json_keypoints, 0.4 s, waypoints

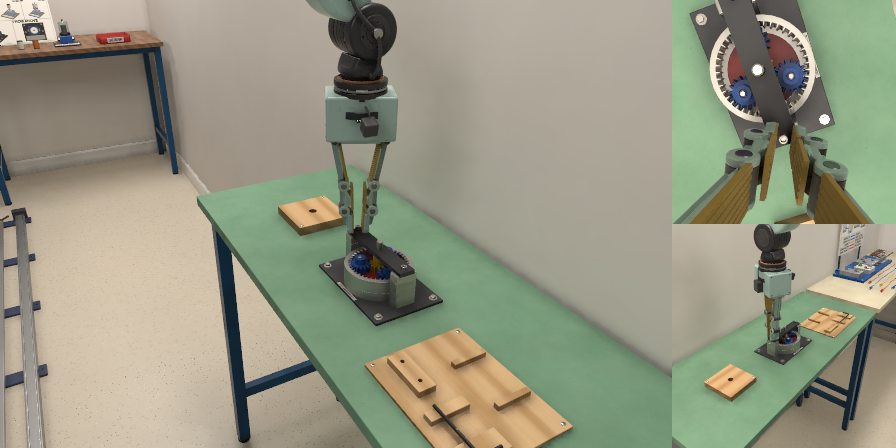R 826 -153 102, 0 0 -100, -82 57 0, 16. Base. Camera 256 -854 575, 52 71 -47, 80 -59 0
{"arm": {"points": [825.8, -153.1, 221.6, 840.5, -163.3, 101.7, 811.3, -143.0, 101.6]}, "base": [0.0, 0.0, 0.000]}

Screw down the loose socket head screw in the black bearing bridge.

{"arm": {"points": [826.1, -153.4, 221.2, 843.8, -152.2, 101.2, 808.3, -154.5, 101.2]}, "base": [-0.1, 0.0, 0.000]}
